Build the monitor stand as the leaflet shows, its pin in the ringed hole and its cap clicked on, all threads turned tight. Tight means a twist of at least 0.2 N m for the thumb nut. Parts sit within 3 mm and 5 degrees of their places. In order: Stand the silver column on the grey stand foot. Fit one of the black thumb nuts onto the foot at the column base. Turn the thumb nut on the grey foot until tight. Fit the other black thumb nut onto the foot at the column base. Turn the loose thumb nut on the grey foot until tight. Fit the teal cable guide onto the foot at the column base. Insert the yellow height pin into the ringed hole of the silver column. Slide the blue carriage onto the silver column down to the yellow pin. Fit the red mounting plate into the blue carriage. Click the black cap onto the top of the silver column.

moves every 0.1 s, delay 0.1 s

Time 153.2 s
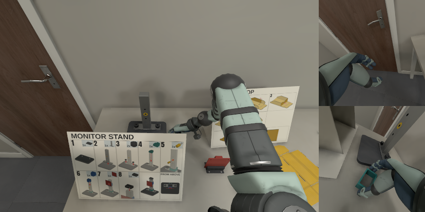C546 R521668348484594470412500547063t513500605i520575605m505576605r491535552e548566327 L363621289529591530565504424034t513484604i520438605m505438606r492466555e391533209 E476546

R500486499r500499502
R501492499
R501497500
hold
hold
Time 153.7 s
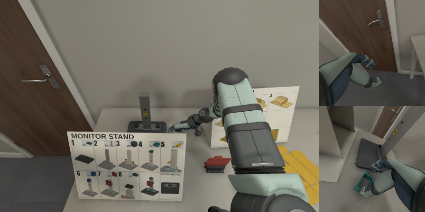C546 R521663348484594470412500547060t513503605i520575605m505576605r492534555e548561327 L363621289529591530565504424034t513484604i520438605m505438606r492466555e392533209 E476546

R505495498499504501500t500498500i500502500m500502500
R511490496498508501500t500495500i500506500m500506500
R515488495498513501500t500493500i500507500m500507500
R515488495498516502500
R514490497498517502500
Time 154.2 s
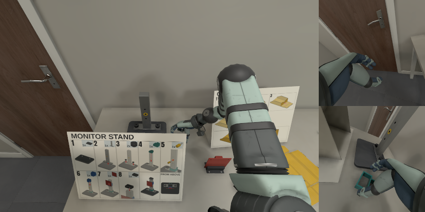C546 R525660348480593470417500556069t513498605i520580605m505580605r492534555e551557326 L363621289529591530565504424034t513484604i520438605m505438606r492466555e392533209 E476546

R511493498498518502500i500501500
R509496499498518503500
R507498500498518504500
R506500500498517504500e508501499
R505501500498517505500e507503500
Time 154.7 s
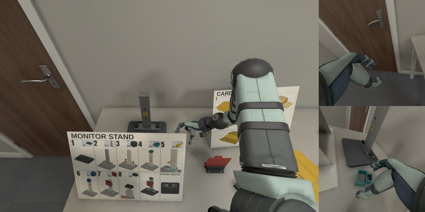C546 R530656347466591475440499580075t513495605i520583605m505583605r492534555e558553324 L363621289529591530565504424034t513484604i520438605m505438606r492466555e391533209 E476546

R504502500498518505500
R503502500499518505500
R502502500499517505500
R503502499499517505500
R503502498499517505500
